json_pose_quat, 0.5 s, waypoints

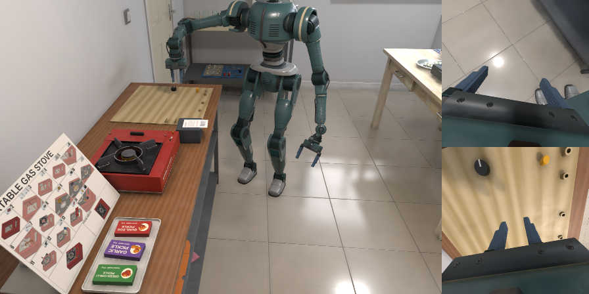R 488 -354 923, 0 0 -100, -45 89 0, 35. L 224 370 467, 51 -17 -84, -35 -94 -2, 110. Base. Camera 1903 839 1618, -71 -46 -53, -53 85 -1
{"right": {"position": [0.488, -0.354, 0.923], "rotation": [0.000, 0.231, -0.973, 0.000], "gripper": 0.035}, "left": {"position": [0.224, 0.370, 0.467], "rotation": [0.038, 0.945, -0.172, 0.276], "gripper": 0.110}, "base": [0.000, 0.000, 0.000]}

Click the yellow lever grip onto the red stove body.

{"right": {"position": [0.353, -0.315, 0.858], "rotation": [-0.002, 0.220, -0.975, 0.002]}}
